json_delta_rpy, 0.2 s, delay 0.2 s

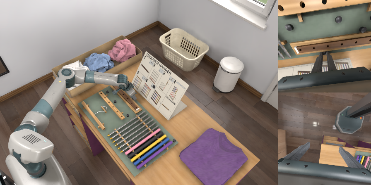R 332 -505 312, 0 0 -100, 0 100 0, 128. L 787 331 33, 34 0 -94, -1 100 0, 17. Base. Camera 143 -552 1442, 39 49 -78, 79 -62 0

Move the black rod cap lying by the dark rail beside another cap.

{"left": {"position": {"x": -30.5, "y": -0.3, "z": 10.9}, "grip": 0.00}}
